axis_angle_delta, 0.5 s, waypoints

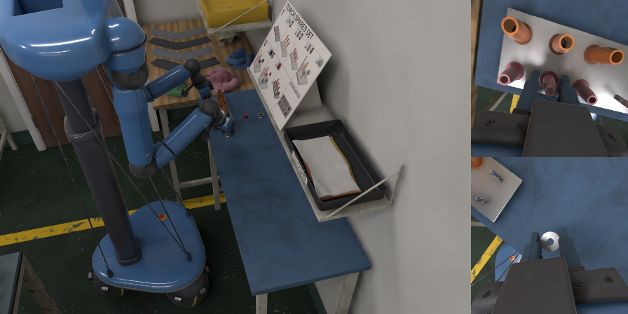R 426 -53 81, 39 32 -86, 64 -77 0, 29. L 435 230 34, 28 -1 -96, -3 -100 0, 32. Base. Camera 18 -1366 1196, 23 70 -68, 94 -35 -4

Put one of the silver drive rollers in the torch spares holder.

right position: 0.0 2.6 -0.1; rotation: -0.02 0.01 1.00 1.0; gripper: 2.4
left position: 1.0 -0.3 5.4; rotation: 0.04 -0.14 -0.99 0.5; gripper: 4.1
base: 0.0 0.0 0.0
